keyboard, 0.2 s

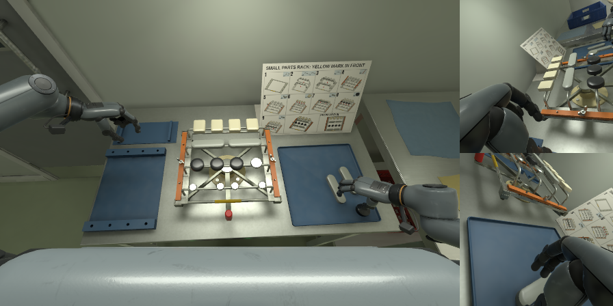R 414 677 211, 0 100 1, -72 -1 70, 53, tips 17 12 123, 27 81 125, 6 82 125, -13 40 66. L -323 522 376, 23 97 -12, -76 11 -64, 24, tips 17 -18 124, 26 -74 125, 6 -44 75, -13 -40 66. Base. Head 0 60. Camera 753, 0 87 50, 100 0 0

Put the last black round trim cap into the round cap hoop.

R> d44 f19 s12 q1
